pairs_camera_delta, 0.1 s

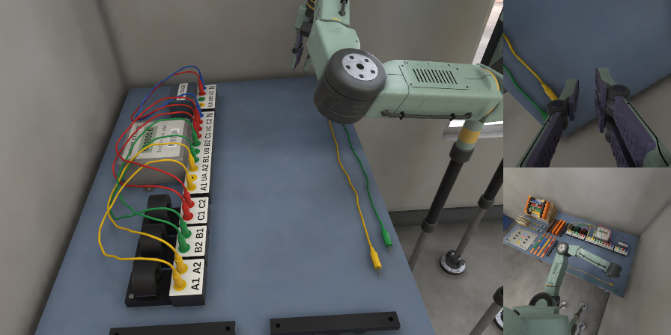R 132 -280 997, -17 64 75, -89 -43 16, 18. Base. Camera 617, -6 -73 -68

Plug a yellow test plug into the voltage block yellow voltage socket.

position x=+43 y=-8 z=+23 rotation rx=+0.1 ry=-3.3 rz=-13.4 | base forward=+0 left=+0 turn_left=+0.0
